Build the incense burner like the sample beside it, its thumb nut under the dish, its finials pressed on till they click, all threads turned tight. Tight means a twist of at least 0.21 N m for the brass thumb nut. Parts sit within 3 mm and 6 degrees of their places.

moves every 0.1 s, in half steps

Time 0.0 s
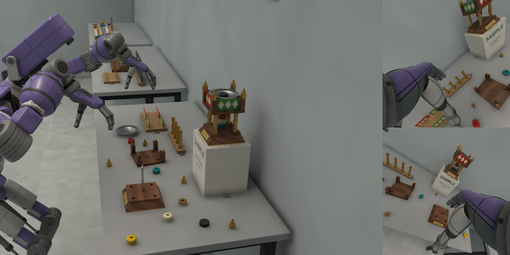C523 R416640574500600500600500507096t515488623i521606624m504606625r487607622e373625507 L444637676500600500400500493096t515512623i521394624m504394625r487393622e378623728

hold
hold
R498504506503500503500
R495508511510500508500
R492512518516500513500
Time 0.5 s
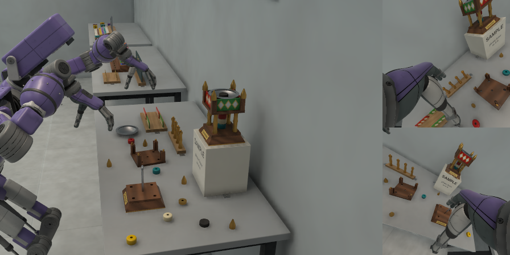C523 R415641576496600505600504507096t515488623i521606624m504606625r487607622e373625507 L444637676500600500400500493096t515512623i521394624m504394625r487393622e378623728

R487516525520500519500
R483518534526500526500e496502498
R478516541533502531500
R474512546540506539500
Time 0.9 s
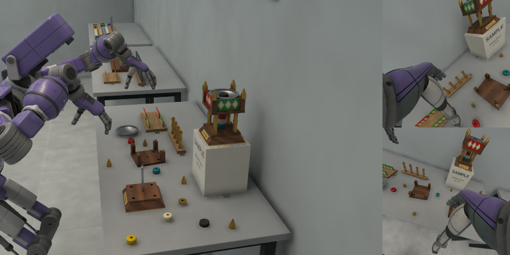C523 R410644585475593527597523509096t515488623i521606624m504606625r487607622e373626507 L444637676500600500400500493096t515512623i521394624m504394625r487393622e378622728

R473506549544508545500
R473496554549512549500e495510496
R476482557555518556500e490506494
R484466554558524563500
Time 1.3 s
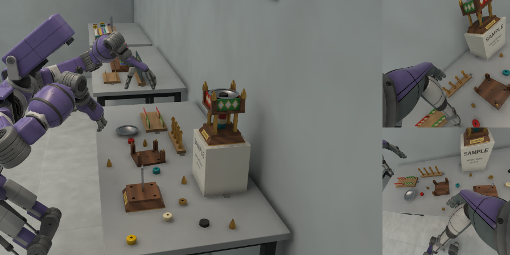C523 R403641599449560562582555515096t515488623i521606624m504606625r487607622e372629506 L444637676500600500400500493096t515512623i521394624m504394625r487393622e378623728

R499454549561530571500
R518442540563536578500e492516494
R539432527564540585500e488514493
R565428510568546591500e489516495
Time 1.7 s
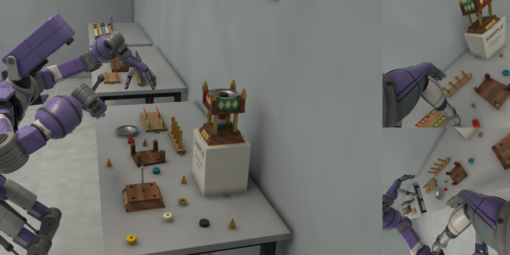C523 R409624608456490589544584532096t515488623i521606624m504606625r487607622e370633505 L444637676500600500400500493096t515512623i521394624m504394625r487393622e378623728

R595434490566550597500e486516492
R619450465564552601500e489516495
R640472440564554605500e487518495
R658500414566558610500e487516495
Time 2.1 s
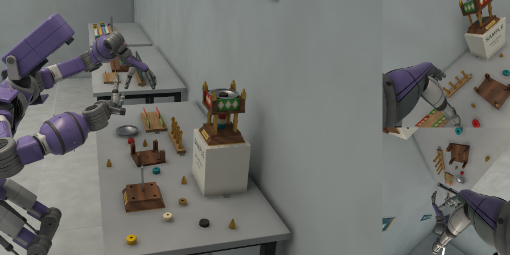C523 R440613598523437574498575566096t515488623i521606624m504606625r487607622e368637504 L444637676500600500400500493096t515512623i521394624m504394625r487393622e378622728

R661532390566560610500e487514495
R662562368568562611500e489514495
R652590351572564608500e494512498
R631608343573566605500
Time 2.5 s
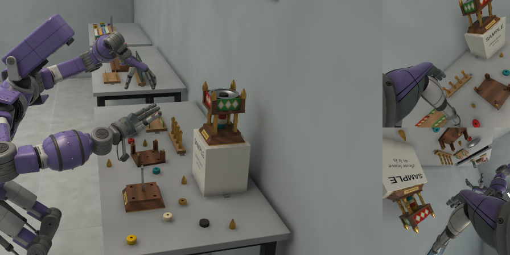C523 R476629565592463515494523597096t515488623i521606624m504606625r487607622e366639503 L444637676500600500400500493096t515512623i521394624m504394625r487393622e379623728

R609618338577566600500
R586618343584568594500
R562612363585566586500
R541602387586562580500
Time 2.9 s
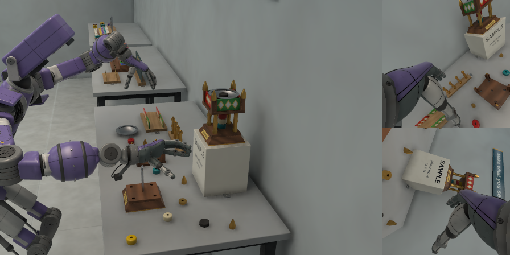C523 R493658531587537467544473586096t515488623i521606624m504606625r487607622e369643505 L444637676500600500400500493096t515512623i521394624m504394625r487393622e379623728

R521588418585558571500
R508576445584554563500
R496564472576546556500
R488554493573540553500
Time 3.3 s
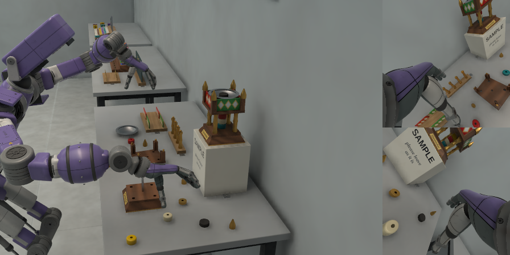C523 R492677521545588482585465539096t515488623i521606624m504606625r487607622e376645509 L444637676500600500400500493096t515512623i521394624m504394625r487393622e379623728

R484544508569534548500e529512523
R481534520560528543500e526514522
R480528526555522540500e519512521
R482520527546518535500
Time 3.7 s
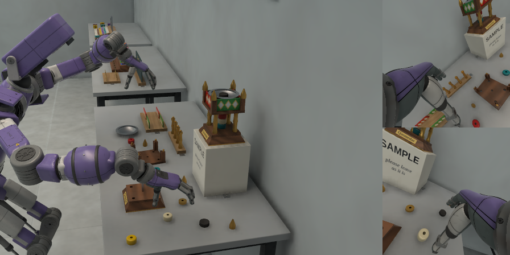C523 R487684527514597519598484508096t515488623i521606624m504606625r487607622e382647514 L444637676500600500400500493096t515512623i521394624m504394625r487393622e378623728

R483512525539514527500
R486506522530510521500
R489504517523508516500
R493502512515504511500
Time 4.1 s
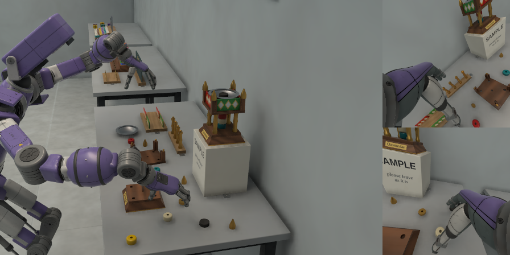C523 R483685533502592539600498498096t515488623i521606624m504606625r487607622e384648516 L444637676500600500400500493096t515512623i521394624m504394625r487393622e378623728

R496502505507502505500
hold
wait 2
Li499500500m500507500r500502500
Li497500500m500533494r500520501
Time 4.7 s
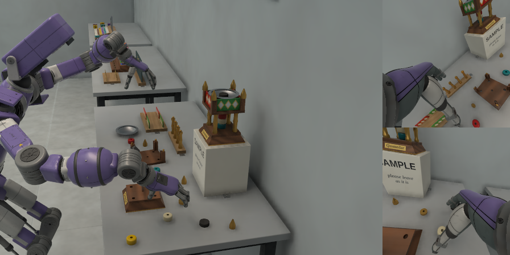C523 R483686533501591541600500498096t515488623i521606624m504606625r487607622e384648517 L444637676500600500400500493096t515512623i521394624m504396625r488394622e378623728

Li495500500m501555473r501551487
Lm502549457r502561457
Li497500500m502526462r502540448
Lr502513464
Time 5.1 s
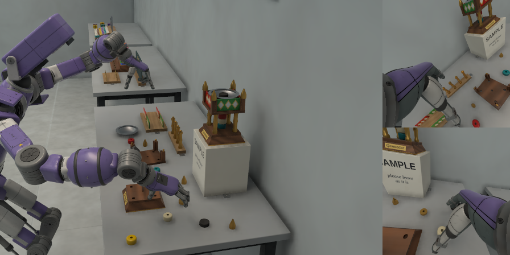C523 R483686533501591541600500498096t515488623i521606624m504606625r487607622e384648517 L444637676500600500400500493072t515512623i516396624m506455585r489459582e378623728

Lm500502493r501501488
Lm500500495r500500495
Lm500500496
Ri499500500m500493500r500499500
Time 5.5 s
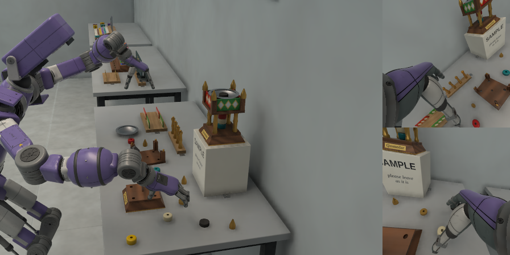C523 R483686533501591541600500498096t515488623i521606624m504606625r487607622e384648517 L444637676500600500400500493072t515512623i515395624m506456575r490460567e378623728

Ri497500500m500467494r500480501 Lr500500499
Ri495500500m501445473r501448487
Rm502451457r502438457
Ri497500500m502474462r502460448
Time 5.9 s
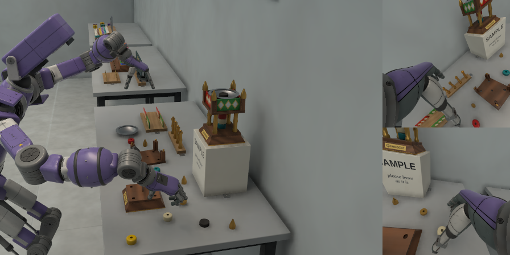C523 R483686533501591541600500498074t515488623i517604624m505551598r489552605e384648517 L444637676500600500400500493072t515512623i515395624m506457575r490460566e378623728

Rr502488463
Rm500498493r501499488
Rm500500495r500500495
Rm500500496 L501502498t500497501i500507502
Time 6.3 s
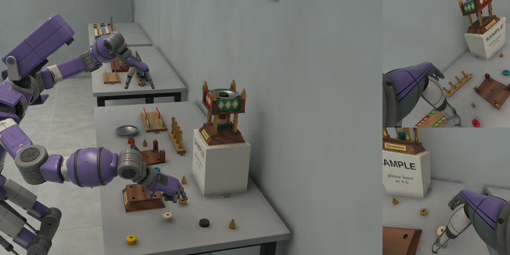C523 R483686533501591541600500498071t515488623i515605624m506543577r490540569e384648517 L444637676500600500400500493072t515512623i515395624m506457575r490460566e378623728

L505510489498500499500t500492501i500513501
L509524473496502500500t500489501i500515501
L517542455491502501500t500488501i500511500
L523554440487502499500t500488500i500511500
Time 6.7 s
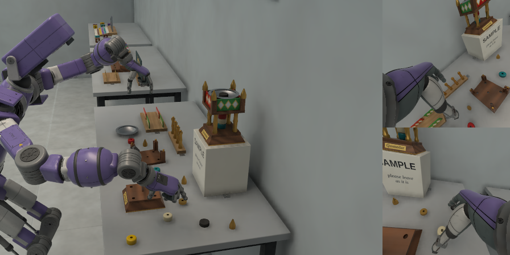C523 R483686533501591541600500498071t515488623i515605624m506543575r490540567e384648517 L446642671500600496400499493052t515501625i515411625m506457575r490460566e381625726

L527564431486502498500t500489500i500512500
L528566427486504498500t500490500i500511500
L529568425486504498500t500489500i500505500e528534469
L528570423486504498500t500496500i500505500
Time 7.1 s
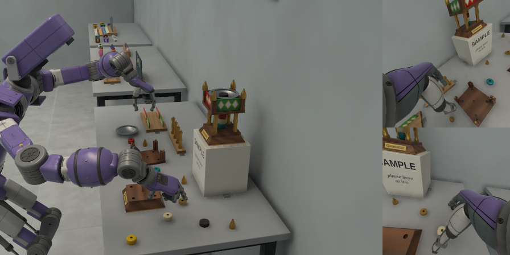C523 R483686533501591541600500498071t515488623i515605624m506543575r490540567e384648517 L452656654500599486400499496032t515487625i515424626m506457575r490460566e387633720

L527568425486502498500t501478496i502524494m500500497r500499498
L529570425484502497500t500499500i500501500m500499500r500500499
L529568425484504497500t500496499i500499500m500500501
L527570425485504500500t499506501i499488502r500500501
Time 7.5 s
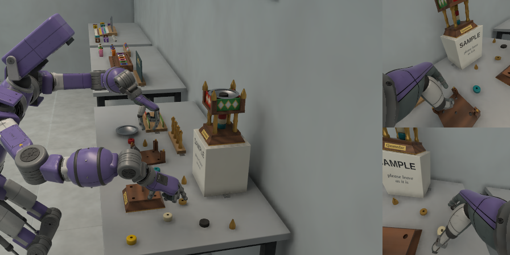C523 R483686533501591541600500498071t515488623i515605624m506543575r490540567e384648517 L458671637500597474400500499020t515478624i516431625m506456574r490460565e393643711

L527570425485502500500e520540452
L529570425486502498500e516540452
L527564431486504498500e514540452
L525558437487502499500t500501500e511536453
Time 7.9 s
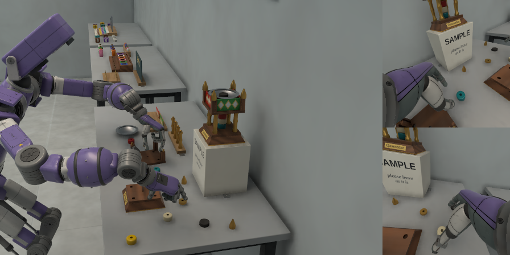C523 R483686533501591541600500498071t515488623i515605624m506543575r490540567e384649517 L464686620499593464400499501025t515481624i515426625m506457575r490459566e397652700

L519544454490502498500
L512526471
L505512487496500498500
L502504496
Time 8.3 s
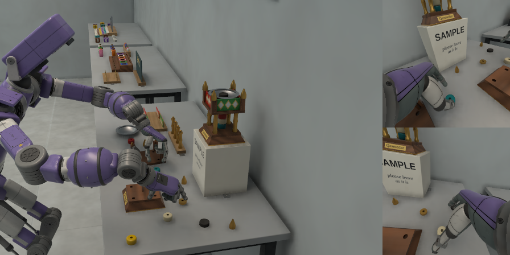C523 R483686533501591541600500498071t515488623i515605624m506543575r490540567e384649516 L467693613499591460400500502025t515481624i515426625m506457575r490459566e398656694

hold
hold
Rt500503501i500493502 L500500500
R500502500t500508501i500487501 L500502500
R500504500t500511501i500485501 L500504500
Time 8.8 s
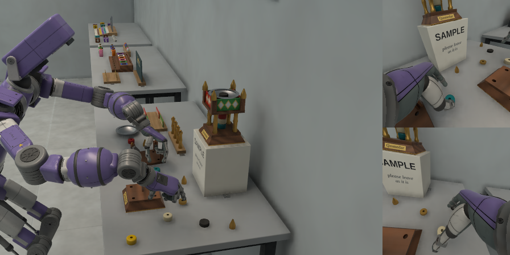C523 R483686533501591541600500498064t515491624i515597626m506543575r490540567e384649516 L467693613499591459400500502025t515481624i515426625m506457575r490459566e398656694

R500504500t500512501i500489500 L500504500
R500504500t500512500i500489500 L500504500
R500504500t500511500i500488500
R500504500t500510500i500489500 L500504500
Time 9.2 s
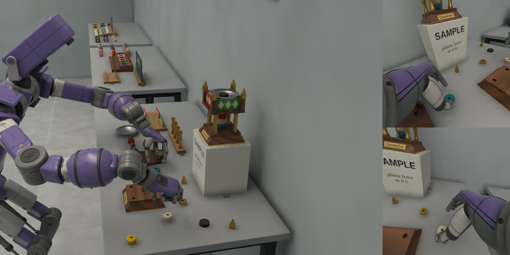C523 R483687533501591541600500498040t515507625i515581626m506543575r490540567e384649517 L467694613499591459400500502025t515481624i515426625m506457575r490459566e398657694

R500504500t500511500i500495500 L500504500
Rt500504500i500495500r500500499 L500504500
R502504501t501522496i502476494m500500497r500501498 L500504500
Rt500501500i500499500m500500499r500501500 L500504500
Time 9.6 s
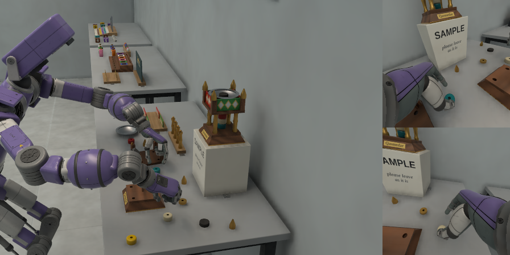C523 R483687533501591541600500498021t515519624i516568625m506543574r490540565e384649517 L467695613499591459400500502025t515481624i515426625m506457575r490459566e398657694

R500504500t500504499i500501500 L500504500
Rt499494501i499512502m500500502r500500501 L500504500
R500504500m500500501
R500504500 L500504500
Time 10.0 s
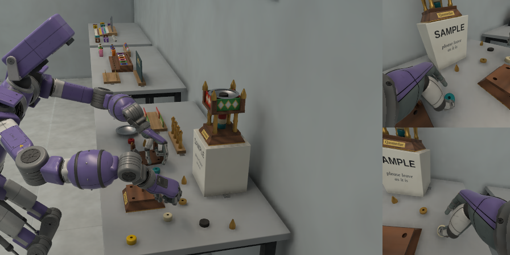C523 R483688533501591541600500498023t515520624i515573625m506543574r490541566e384650517 L467695613499591459400500502025t515481624i515426625m506457575r490459566e397658694

R500506500 L500504500
R500512500t500499500 L500508500
R499524502499500502500 L500512500
R499538502 L500518500
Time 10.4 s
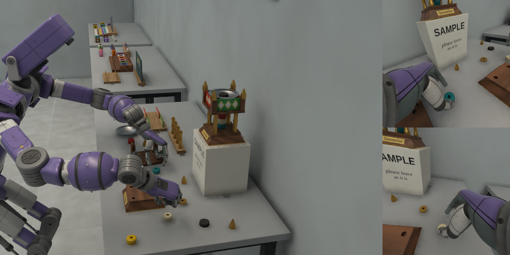C523 R483691533501591541600500498025t515519624i515574625m506543574r490541566e384651517 L467697613499591459400500502025t515481624i515426625m506457575r490459566e397659693

R500548500 L500524500
R500546500 L500526500
R500542500 L500524500
R500532500 L500518500
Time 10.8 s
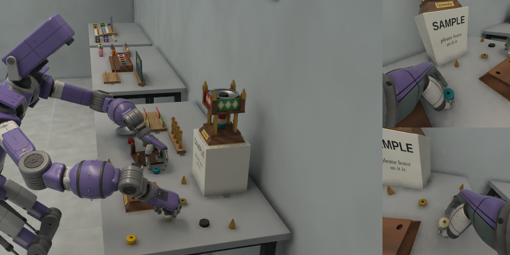C523 R483701533500591541600500498025t515519624i515574625m506543574r490541566e385655519 L467703613499591459400500502025t515481624i515426625m506457575r490459566e396661693

R500524500 L500512500
R500514500 L500508500
hold
hold
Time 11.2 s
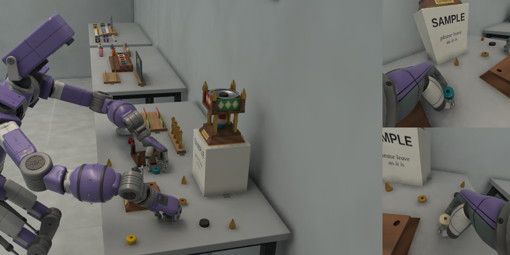C523 R483704533501591541600500498025t515519624i515574625m506543574r490541566e385656520 L467704613499591459400500502025t515481624i515426625m506457575r490459566e396662693

hold
Rt500505500i500496500 Lt500495500i500505500
hold
Rt500505500i500496500 Lt500495500
Rt500504500i500496500 Lt500496500i500505500
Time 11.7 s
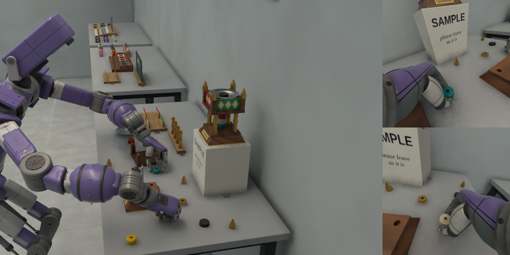C523 R483704533500591541600500498018t515524624i515570625m506543574r490541566e385656520 L467704613499591459400500502018t515476624i515430625m506457574r490459566e396662693

Rt500504500i500496500 Lt500496500
Rt500504500i500495500 Lt500496500i500505500
Rt500503499i500496499 Lt500497499i500504499
R500498500t501510497i501489497m500500498r500500498 L500498500t501489497i501511497m500500497r500500498
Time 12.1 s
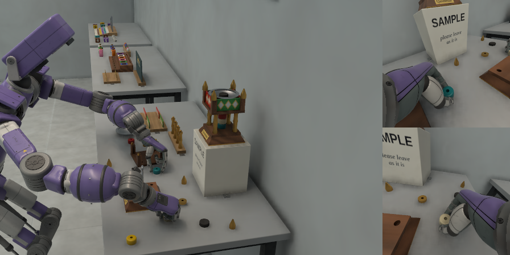C523 R483704533500591541600500498015t515526624i515568625m506543574r490541566e385656520 L467704613499591459400500502015t515475624i515433625m506457574r490459566e396662693

R501488503t502517495i503483495m500500497r500500497 L502486501t502482495i503518494r500500497
R499474508t502519494i503482494m500500497r500500497 L503468503t502481494i503518494m500500497r500500497
R497458523t502519495i503481494m500500497r500500497 L504444506500498500500t502480494i503519494m500500497r500500497e510466508
R498446540i502481494m500500497r500500497 L505424509m500500497r500500497
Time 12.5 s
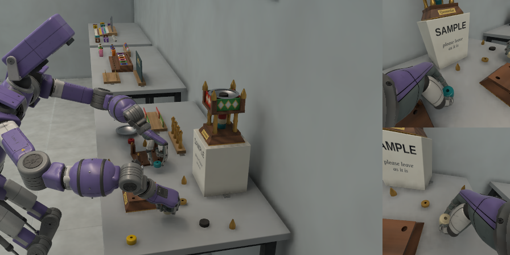C523 R483697537501591540600500498013t515527624i516567625m506543570r490541562e384654518 L468695614500591459400500501013t515473624i516434625m506457570r490459562e397658694

R496448561500498500500m500500497r500500497 L507412509500498500500m500500497r500500497
R494454576m500500497r500501497e500482496 L509404510500496500500m500500497r500499497
R493462584e504484500 L509402510
R492470586m500500497r500501497e509488504 L507402509500498500500m500500497r500499497
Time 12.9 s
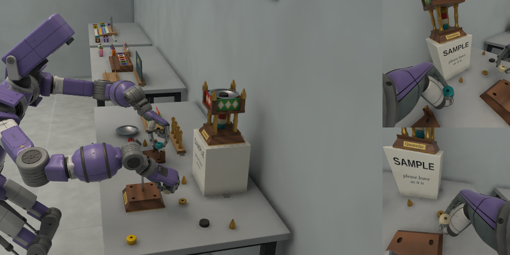C523 R482689551500592540600500498013t515527624i516567625m506544567r490542559e384651517 L469677616501591459400501499013t515473624i516434625m506457567r490459559e399648695

R495478580e513496510 L507412509500498500500
R495482568502498501500 L507422509500498500500
R495488552m500501498r500501499 L506440507500498500500m500499498r500499499
R497494533 L501464503
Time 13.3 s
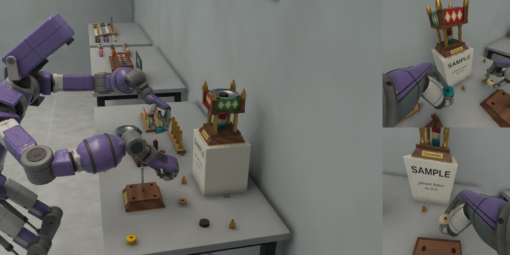C523 R480685567500591541600501499013t515527624i516567625m506544564r490543556e387650519 L471659618501591459400500498014t515473624i516434625m506456564r490457556e401639694

R498498514 L502482501
hold
R500500500
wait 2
B499496496
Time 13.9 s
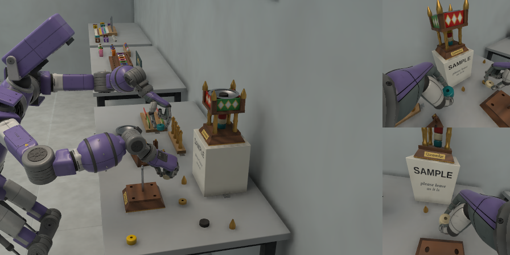C523 R480684568500591541600501499013t515527624i516567625m506545563r490543556e387650520 L471658618501591459400500498014t515473624i516434625m506456563r490457556e401638694

B496489489
L498500495 B493481481
B491475475
B490470470
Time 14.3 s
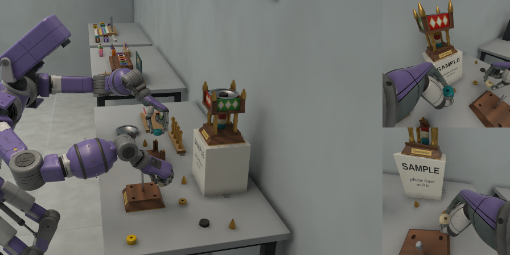C523 R475684552502591541600501494013t515527624i516567625m506545563r490543556e380650508 L468658602499591459400500503014t515473624i516434625m506456563r490457556e403638681

B489469469
B489470470
B490473473
B492477476
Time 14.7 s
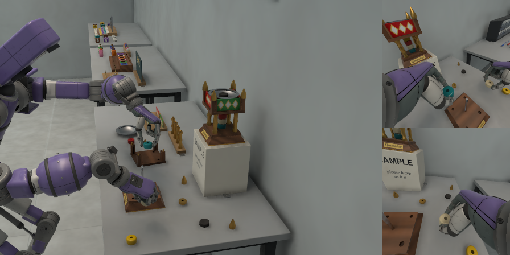C523 R464684524506591541599501485013t515527624i516567625m506545563r490543556e365650489 L462658574496591459401500512014t515473624i516434625m506456563r490457556e404638659

B494483482
B497490490
hold
hold
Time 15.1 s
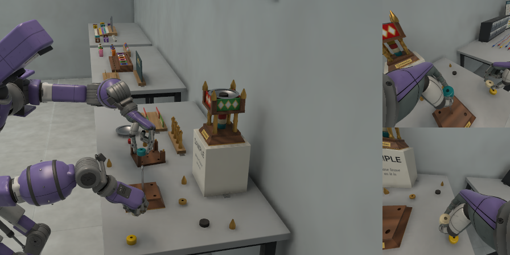C523 R459684513507591541598501482013t515527624i516567625m506545563r490543556e359650482 L459658563494591460401501515014t515473624i516434625m506456563r490457556e404638650

hold
hold
hold
L500516500
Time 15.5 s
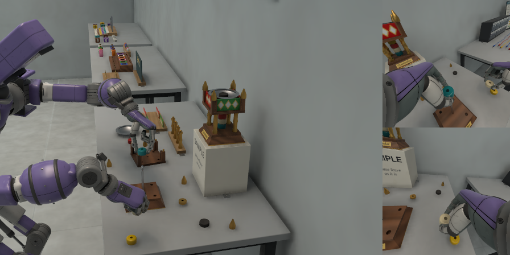C523 R460684514507591540598501482013t515527624i516567625m506545563r490543556e360650482 L459658564494591460401500515014t515473624i516434625m506456563r490457556e404638651

L500532500
L500536500
L501530498
L499518497
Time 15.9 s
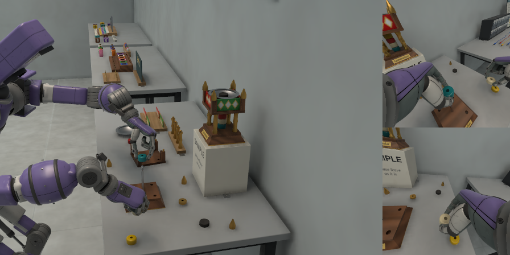C523 R460684514507591540598501482013t515527624i516567625m506545563r490543556e359650482 L459664563494591459401500515014t515473624i516434625m506456563r490457556e404642651

Lt503481494m500499499
hold
hold
L499502502
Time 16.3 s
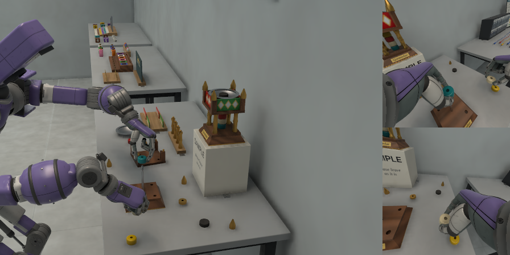C523 R460684514507591540598501482013t515527624i516567625m506545563r490543556e359650482 L459665563494591459401500515014t516473624i516434625m506455562r490457556e404643651

L499508502501500498500
L499510502
L498510504501500498500
L498510504501500498500
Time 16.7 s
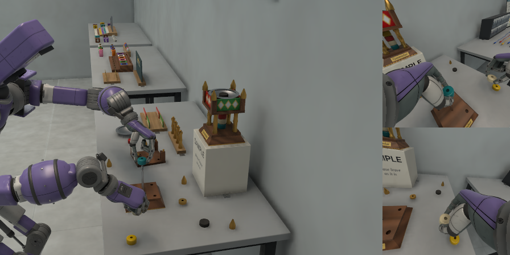C523 R460684514507591540598501482013t515527624i516567625m506545563r490543556e359650482 L459667564495592460401502515014t516473624i516434625m506455562r490457556e403644652

L499510502501500498500
L500508500
L498508499
L498510499
